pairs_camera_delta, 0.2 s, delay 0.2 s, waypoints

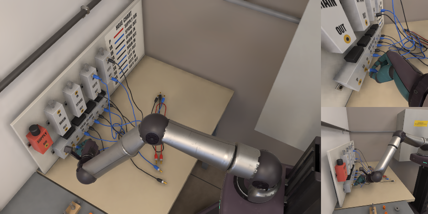R -346 174 1384, -63 11 77, 50 -69 51, 2, tips 17 35 124, 16 59 126, 7 45 64, -10 43 57, -22 42 51. Base. Camera 1280, 0 -59 -80

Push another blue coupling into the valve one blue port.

position x=-2 y=-1 z=+0 rotation rx=-0.1 ry=+0.1 rz=-0.1 grip=-2 thumb thumb_x=+0 thumb_y=+8 thumb_z=-2 index index_x=+1 index_y=-8 index_z=-2 middle middle_x=+0 middle_y=+0 middle_z=+0 ring ring_x=+0 ring_y=-1 ring_z=+0 little little_x=+1 little_y=-1 little_z=+0 | base forward=+0 left=+0 turn_left=+0.0
